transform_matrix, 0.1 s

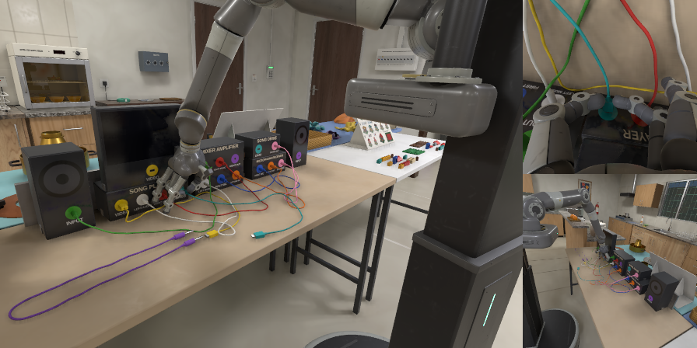R 582 414 44, 30 4 -95, -37 93 -8, 11, tips 0 -20 160, 30 95 176, 0 15 161, -30 95 176. Base. Camera -344 649 437, 82 -47 -32, -49 -87 4
matrix: -0.881 -0.370 0.296 0.582 -0.375 0.926 0.041 0.414 -0.290 -0.075 -0.954 0.044; gripper: 0.011; thumb: 0.000 -0.020 0.160; index: 0.030 0.095 0.176; middle: 0.000 0.015 0.161; ring: -0.030 0.095 0.176
base: 0.000 0.000 0.000

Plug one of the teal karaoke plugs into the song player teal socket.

matrix: -0.869 -0.394 0.300 0.593 -0.396 0.917 0.056 0.424 -0.296 -0.070 -0.952 0.046; gripper: 0.000; thumb: 0.000 0.005 0.143; middle: 0.000 -0.020 0.134
